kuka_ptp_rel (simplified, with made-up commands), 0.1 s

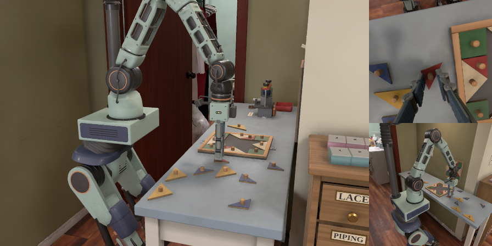R joints -1 22 -12 124 8 35 -21, 415 -64 33, -1 0 -100, -8 100 0, 28. Torso joints 337. Base. Camera 668 -1214 461, -30 92 -27, 95 31 0

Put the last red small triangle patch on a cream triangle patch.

PTP_REL {A1 0.02, A2 0.06, A3 0.01, A4 -0.07, A5 0.01, A6 0.03, A7 -0.01}
